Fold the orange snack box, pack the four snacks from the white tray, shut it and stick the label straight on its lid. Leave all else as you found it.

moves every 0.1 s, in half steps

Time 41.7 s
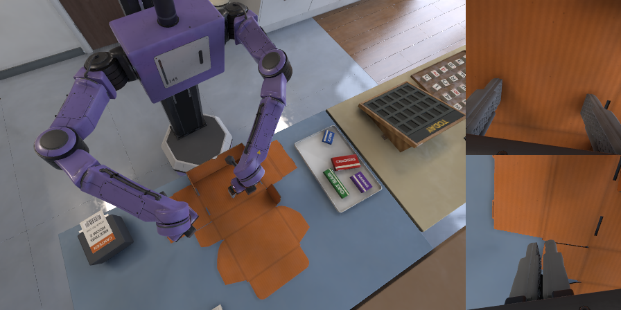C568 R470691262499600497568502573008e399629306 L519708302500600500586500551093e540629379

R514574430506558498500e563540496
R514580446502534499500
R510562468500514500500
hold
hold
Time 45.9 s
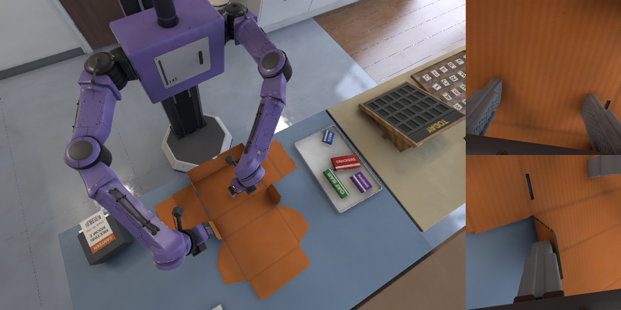C568 R491694262539589524576454546000e409639306 L519708302500600500586500551093e540629379

R551528525484500527500e548490504
R548536525484500527500e555494506
R541540520487500525500e556498510
R534544515487500522500e553504510
R528544511490500516500
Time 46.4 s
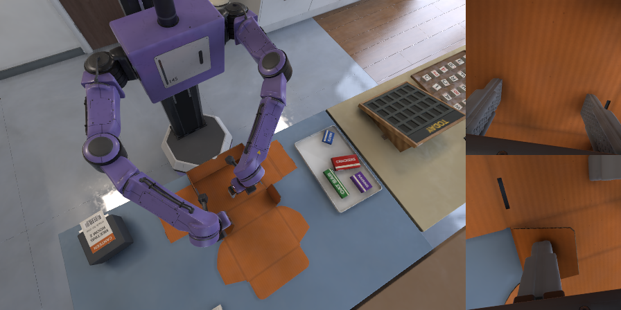C568 R500702268520597512583477550000e421638307 L519708302500600500586500551093e540629379

R519540507493500511500
R513528502
R503508497500500503500
R487466488
R472430479500496500500
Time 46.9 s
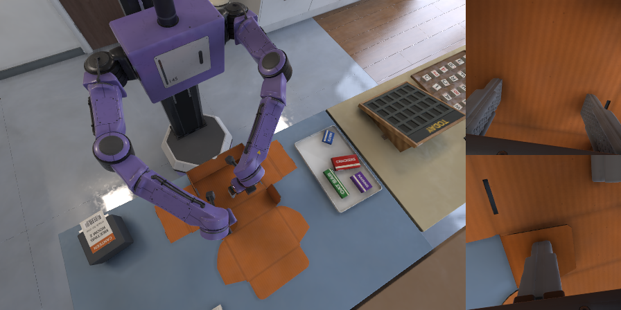C568 R502704269515598509584482551000e425638308 L519708302500600500586500551093e540629379

R470428478498478501500
R481452484498456501500e500492500
R494472490498436501500
R498478489498424501510
R498478491497416503507
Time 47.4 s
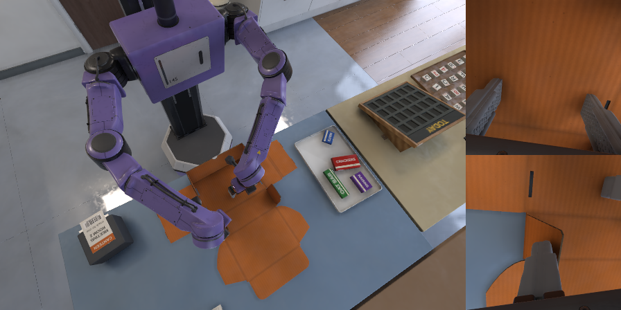C568 R498692266511599512561484578000e424634308 L519708302500600500586500551093e540629379

R497478490497416503527
R497478490496416501500
R495480488496416501540
R494480487496414501522e532504510
R494482484496414501526
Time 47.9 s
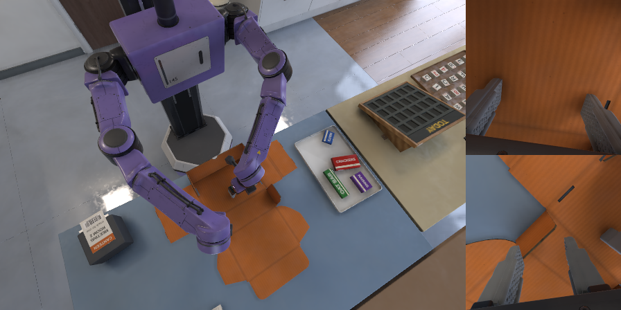C568 R496686264501599512497488599049e432634311 L519708302500600500586500551093e540629379

R494486484497416503500
R494490481497422503522
R497494484497446503500
R499500490
hold
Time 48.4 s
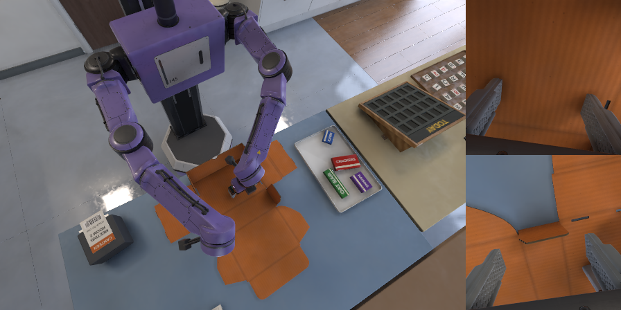C568 R495683261495599509449489585094e438633314 L519708302500600500586500551093e540629379

R502504496500500500500
hold
hold
R502532496
R502560496
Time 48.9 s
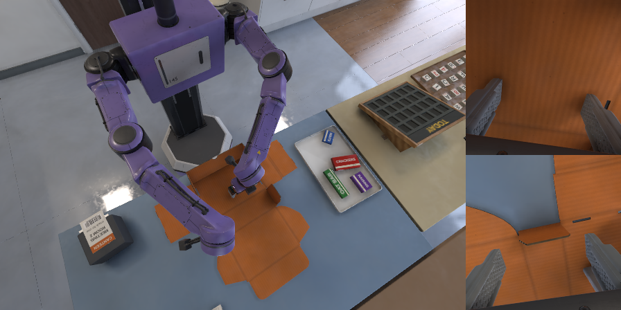C568 R495686261495599509449490585094e437634314 L519708302500600500586500551093e540629379

R502582496
R500578497
R497554505
R492522515
R487494519e445500479
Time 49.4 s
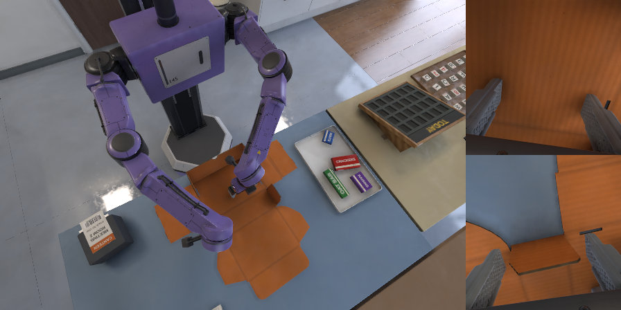C568 R493698263495599509449490585094e433639312 L519708302500600500586500551093e540629379

R487476522
R485466523
R484462530
R479466537
R472470545
